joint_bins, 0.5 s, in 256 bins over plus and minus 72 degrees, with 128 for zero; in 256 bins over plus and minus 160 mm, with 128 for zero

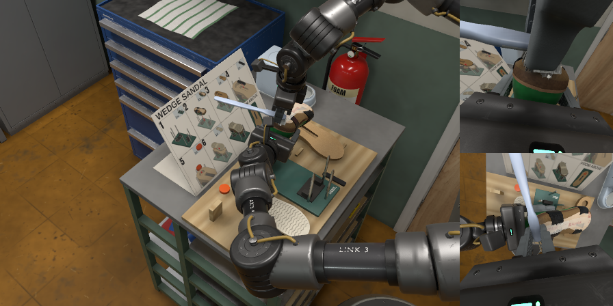R joints 114 -3 -115 82 -71 16 -24, 579 -27 341, 18 -8 -98, 30 -95 13, 17. L joints 66 24 -91 84 -10 17 -125, 581 -70 257, 12 -96 -25, -99 -9 -12, 74. Torso joints 876. Base. Camera 251 726 1096, 36 -56 -74, -85 -53 0

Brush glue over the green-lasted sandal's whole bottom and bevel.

126 145 135 135 138 129 121 0 125 127 129 125 131 131 126 151 128 128 128 128
